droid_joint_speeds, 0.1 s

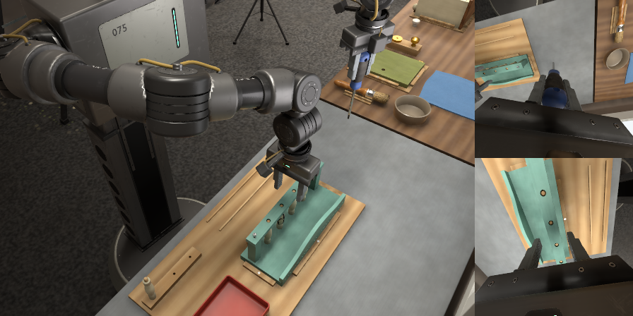R joints 100 -13 -111 74 -71 16 81, 509 68 154, 0 -1 -100, -99 -12 0, 50. L joints 135 44 -128 113 -74 26 135, 472 351 321, 0 1 -100, 30 95 1, 32. Torso joints 817. Base. Camera 860 -433 925, -49 47 -74, 71 71 -2

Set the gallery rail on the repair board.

[-0.16, -0.04, -0.09, -0.10, 0.07, -0.10, -0.04, 0.54, 0.00, 0.01, 0.00, 0.00, 0.00, 0.00, -0.01, 1.00, 0.001, 0.000, 0.000, 0.00]
